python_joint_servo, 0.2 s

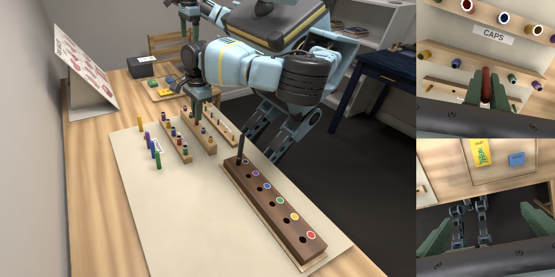R joints 150 52 -81 129 -56 102 -98, 339 -208 246, 0 0 -100, 0 -100 0, 110. L joints 135 36 -99 110 -80 85 -103, 472 136 93, 1 -1 -100, 6 -100 1, 14. Torso joints 346. Base. Camera 759 741 534, -38 -68 -63, -88 47 2
right.servo_j([2.622, 0.912, -1.421, 2.244, -0.975, 1.785, -1.719])
right.gripper.move(0.110)
left.servo_j([2.353, 0.625, -1.727, 1.925, -1.400, 1.481, -1.802])
left.gripper.move(0.014)
torso.move(0.346)
base.move(0.000, 0.000, 0.000)

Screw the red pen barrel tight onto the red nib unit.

right.servo_j([2.607, 0.916, -1.431, 2.252, -0.989, 1.775, -1.721])
left.servo_j([2.295, 0.627, -1.693, 1.922, -1.434, 1.499, -2.307])
left.gripper.move(0.000)
torso.move(0.352)
